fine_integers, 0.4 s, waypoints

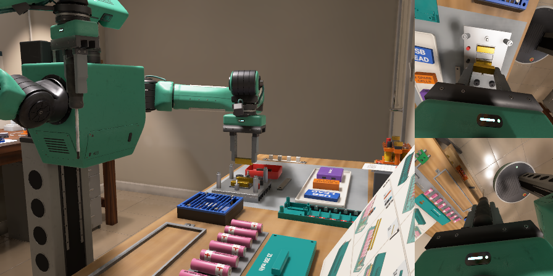R 333 -328 304, -1 0 -100, -95 32 1, 29. L 538 78 101, 0 0 -100, -100 0 0, 49. Base. Camera 877 -852 309, -43 89 -15, 90 44 -1
33348,-32772,30431,18313,-25385,-47,2875,53770,7818,10109,22183,-22217,12,4874,0,0,0

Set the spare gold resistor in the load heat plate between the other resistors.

33342,-32700,30446,18311,-25387,-57,0,53612,6911,8152,22735,-21642,52,3875,3,-4,-2
